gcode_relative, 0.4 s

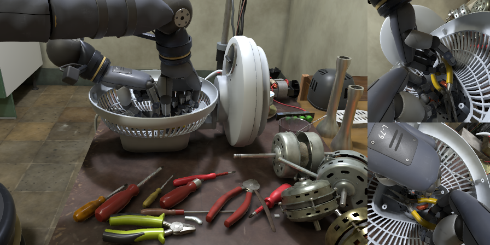R 658 -6 68, -7 -42 -90, 25 87 -43, 4, tips 16 34 123, 16 62 124, 6 43 70, -10 40 63, -21 40 56. L 611 58 49, 32 3 -95, -94 -6 -33, 3, tips 16 -40 122, 24 -57 124, 6 -59 123, -10 -41 61, -21 -41 55. Camera 666 -646 396, 3 89 -45, 100 -2 2

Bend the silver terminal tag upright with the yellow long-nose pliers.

T1 G91 G1 X0.3 Y0.9 Z0.9 A0.7 B0.0 C-0.3 S2.5
T1 M100 (thumb) 0.1 0.5 -0.6
T1 M100 (index) 0.7 0.6 -0.2
T1 M100 (middle) 0.1 0.1 -2.6
T1 M100 (ring) 0.1 0.0 -2.3
T1 M100 (little) -0.5 -0.4 -1.8
T2 G91 G1 X0.0 Y0.0 Z0.0 A0.0 B0.0 C0.0 S3.0
